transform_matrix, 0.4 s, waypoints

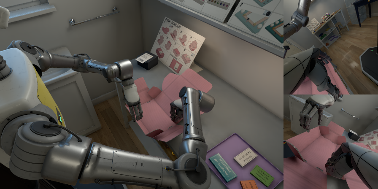R 613 -114 864, -15 0 -99, 0 100 0, 0, tips 17 41 133, 25 54 135, 6 54 134, -12 54 131. L 438 22 906, 1 0 -100, 18 98 0, 90, tips 10 2 134, 25 -105 136, 7 -104 135, -11 -105 131. Base. Camera 212 -545 1637, 32 63 -71, 86 -51 -7
right matrix: -0.989 -0.003 -0.148 0.613 -0.003 1.000 0.003 -0.114 0.148 0.003 -0.989 0.864; gripper: 0.000; thumb: 0.017 0.041 0.133; index: 0.025 0.054 0.135; middle: 0.006 0.054 0.134; ring: -0.012 0.054 0.131
left matrix: -0.983 0.181 0.012 0.438 0.181 0.983 -0.003 0.022 -0.012 -0.001 -1.000 0.906; gripper: 0.090; thumb: 0.010 0.002 0.134; index: 0.025 -0.105 0.136; middle: 0.007 -0.104 0.135; ring: -0.011 -0.105 0.131
base: 0.000 0.000 0.000

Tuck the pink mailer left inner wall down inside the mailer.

right matrix: -0.986 -0.003 0.168 0.591 -0.002 1.000 0.007 -0.114 -0.168 0.006 -0.986 0.854; thumb: 0.021 0.077 0.115; index: 0.019 0.032 0.125; middle: 0.005 0.044 0.129; ring: -0.011 0.048 0.129
left matrix: -0.989 0.147 -0.022 0.394 0.149 0.973 -0.177 0.004 -0.004 -0.179 -0.984 0.865; middle: 0.007 -0.104 0.136
